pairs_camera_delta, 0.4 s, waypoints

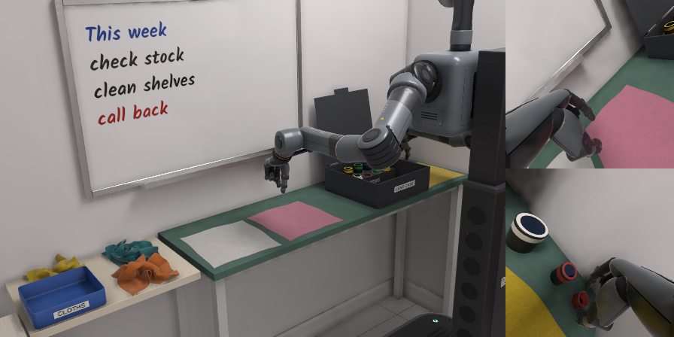R 705 -60 2398, 21 85 49, -65 -25 72, 27, tips 17 16 124, 26 76 125, 6 44 75, -13 40 66. L 93 62 1756, 5 94 33, 41 28 -87, 20, tips 17 -21 124, 26 -71 125, 6 -44 75, -13 -40 67. Base. Camera 740, -5 -95 -30

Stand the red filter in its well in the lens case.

R: position x=+0 y=+9 z=+3 grip=+1 thumb thumb_x=+0 thumb_y=+0 thumb_z=+0 index index_x=+0 index_y=+0 index_z=+0 middle middle_x=+0 middle_y=+0 middle_z=+0 ring ring_x=+0 ring_y=+0 ring_z=+0 | L: position x=+0 y=+0 z=+0 thumb thumb_x=+0 thumb_y=+0 thumb_z=+0 index index_x=+0 index_y=+1 index_z=+0 middle middle_x=+0 middle_y=+0 middle_z=+0 ring ring_x=+0 ring_y=+0 ring_z=-1 | base forward=+0 left=+0 turn_left=+0.0
